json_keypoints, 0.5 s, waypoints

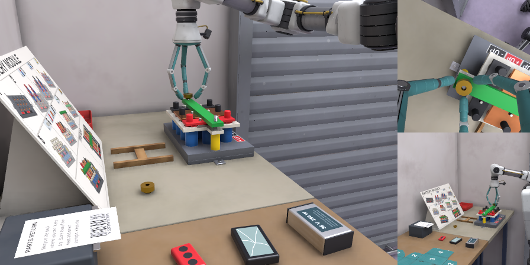R 414 -550 113, 0 0 -100, 11 99 0, 36, tips 0 -24 199, 22 12 199, -21 12 199. Base. Camera 709 389 320, -31 -90 -31, -94 33 -1
{"arm": {"points": [413.9, -549.7, 232.6, 410.6, -578.0, 112.6, 417.0, -522.0, 112.5], "thumb": [0.0, -24.2, 199.1], "index": [21.6, 12.5, 199.1], "middle": [-21.4, 12.3, 199.4]}, "base": [0.0, 0.0, 0.000]}

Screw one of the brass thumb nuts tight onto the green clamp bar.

{"arm": {"points": [415.7, -549.0, 232.5, 441.3, -560.8, 112.5, 389.9, -537.4, 112.5], "thumb": [0.0, -23.5, 199.1], "index": [21.6, 12.3, 199.2], "middle": [-21.6, 12.7, 199.1]}, "base": [-0.1, -0.1, 0.000]}
